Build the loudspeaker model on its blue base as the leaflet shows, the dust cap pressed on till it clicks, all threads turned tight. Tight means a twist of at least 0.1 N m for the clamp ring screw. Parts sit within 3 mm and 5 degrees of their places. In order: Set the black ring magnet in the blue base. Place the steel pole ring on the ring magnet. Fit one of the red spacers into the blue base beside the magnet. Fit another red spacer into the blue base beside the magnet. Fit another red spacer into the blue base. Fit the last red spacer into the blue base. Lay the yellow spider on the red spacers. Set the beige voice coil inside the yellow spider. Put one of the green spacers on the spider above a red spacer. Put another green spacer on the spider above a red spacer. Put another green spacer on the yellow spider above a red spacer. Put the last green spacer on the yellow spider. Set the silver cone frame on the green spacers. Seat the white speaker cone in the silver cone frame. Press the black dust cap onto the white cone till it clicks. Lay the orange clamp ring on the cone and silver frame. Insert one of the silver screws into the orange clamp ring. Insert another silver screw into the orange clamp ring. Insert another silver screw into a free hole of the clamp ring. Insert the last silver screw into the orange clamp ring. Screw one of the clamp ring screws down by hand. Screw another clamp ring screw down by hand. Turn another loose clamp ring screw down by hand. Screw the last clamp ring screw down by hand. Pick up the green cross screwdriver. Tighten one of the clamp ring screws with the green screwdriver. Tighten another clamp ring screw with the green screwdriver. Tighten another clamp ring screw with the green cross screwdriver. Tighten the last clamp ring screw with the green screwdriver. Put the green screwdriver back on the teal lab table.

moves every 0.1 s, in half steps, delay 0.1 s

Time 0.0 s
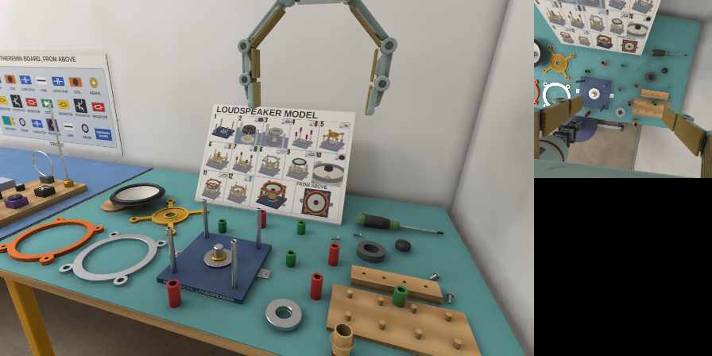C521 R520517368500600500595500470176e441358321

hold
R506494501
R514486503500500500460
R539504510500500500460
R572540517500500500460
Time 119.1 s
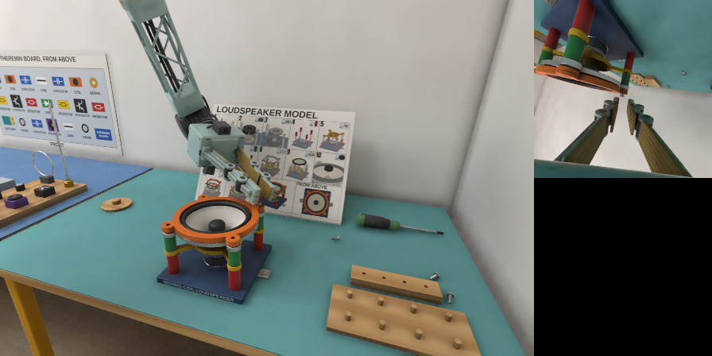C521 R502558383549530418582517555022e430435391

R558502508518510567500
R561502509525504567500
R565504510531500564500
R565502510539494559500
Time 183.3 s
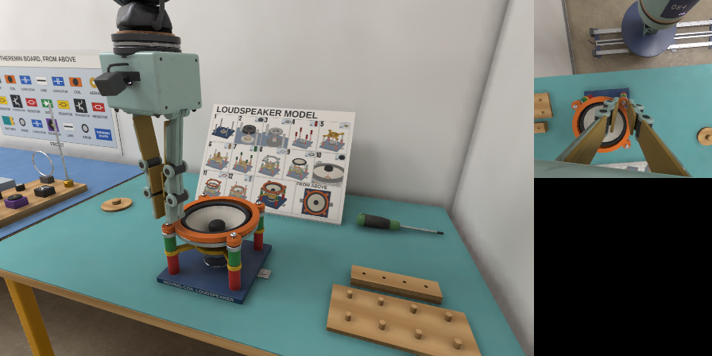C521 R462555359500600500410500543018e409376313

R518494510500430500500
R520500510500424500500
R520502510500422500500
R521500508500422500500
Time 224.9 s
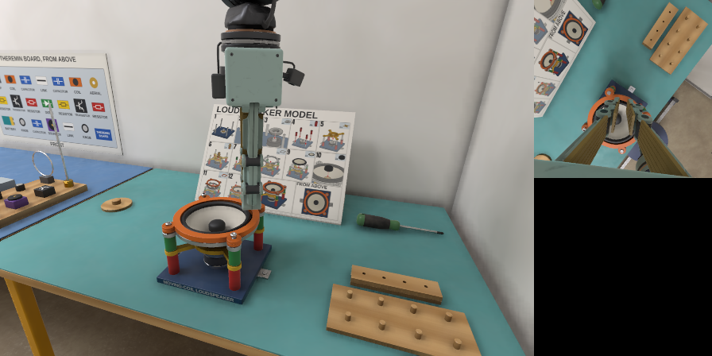C521 R496554367500600500521500402018e429385320

R495500485500422500500
R495498485500422500500
R495500485498424500500
R495500485498422500500
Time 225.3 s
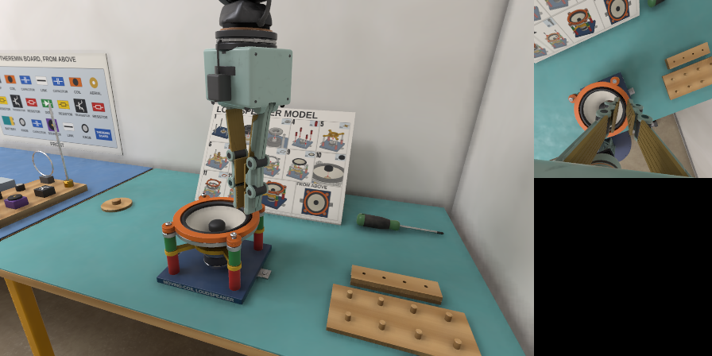C521 R495554363500600500577500436018e428384317

R495500485500422500500
R495500485500422500500
R493500484500422500500
R495500485498422500500
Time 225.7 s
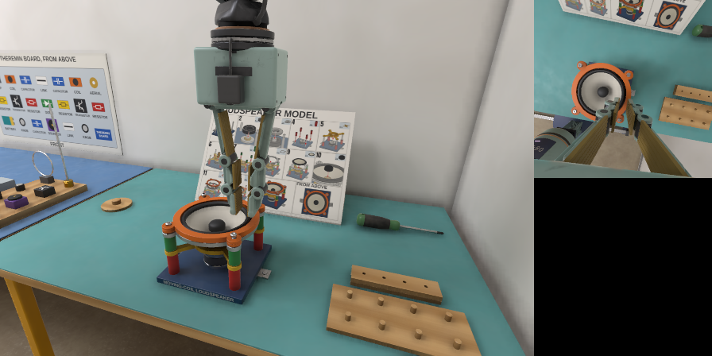C521 R494554361500600500598500482018e427383316

R496500483498422500500
R495500485500422500500
R493500484500422500500
R495500487498424500500
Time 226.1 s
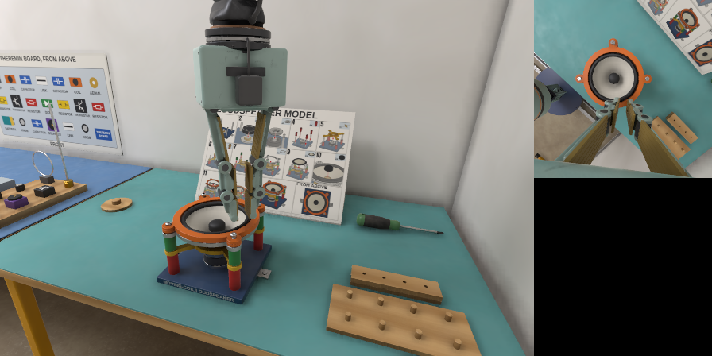C521 R493554357500600500589500546018e426382313

R495500485498422500500
R495500485500422502500
R494500482500422502500
R495500485500424500500
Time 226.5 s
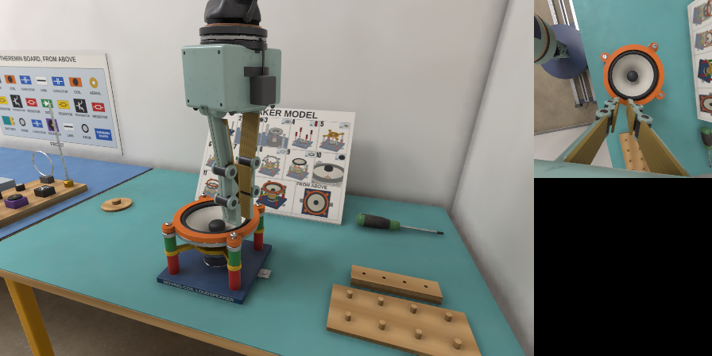C521 R492554353500600500548500588018e425381312

R495500485500422500500
R495502485500424500500
R495512487498436500500
R496520489498450500500
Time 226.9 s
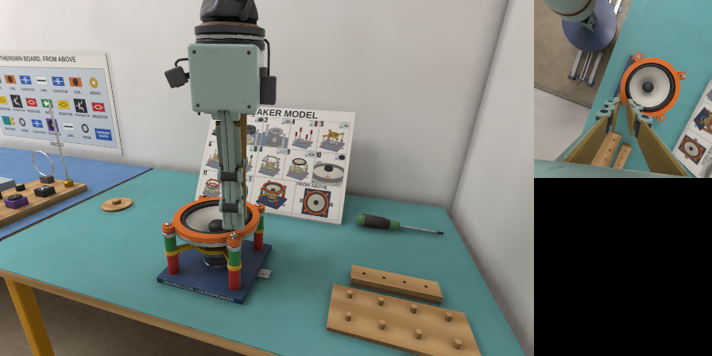C521 R491554350500600500493500600018e425381310

R499524496500470500500
R498520498500488500500
R500510500500496500500
hold
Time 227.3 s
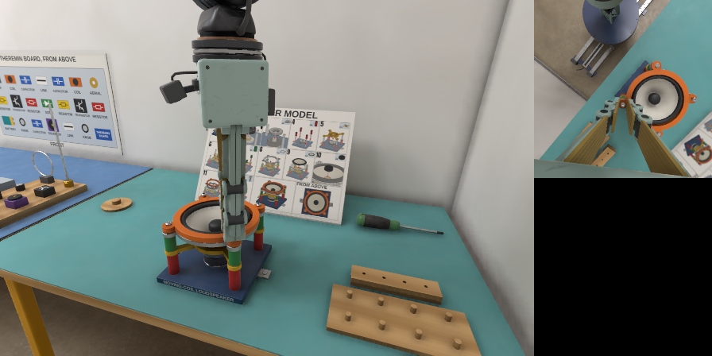C521 R490559349500600500474500597018e427382311

hold
R500500500
hold
R500502500
R500504500
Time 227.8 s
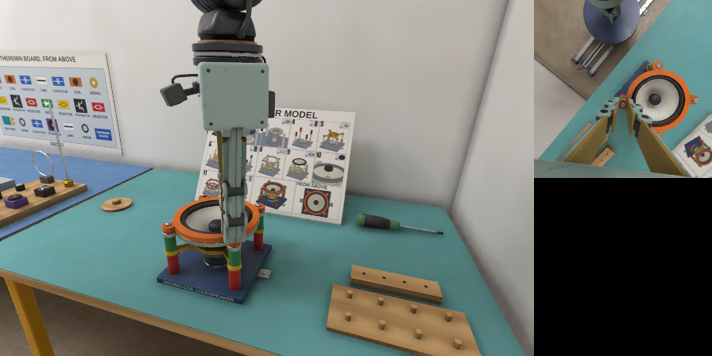C521 R490559349500600500474500596018e427382311

hold
hold
R500500500500500500489
hold
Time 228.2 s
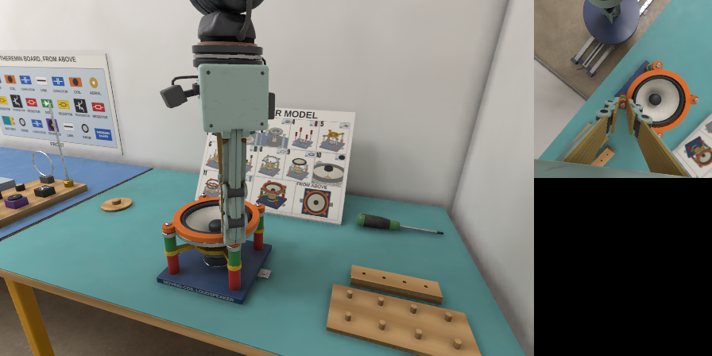C521 R490560349500600500474500596018e427382312

hold
hold
R500500500500504500500
R500500500500532500500
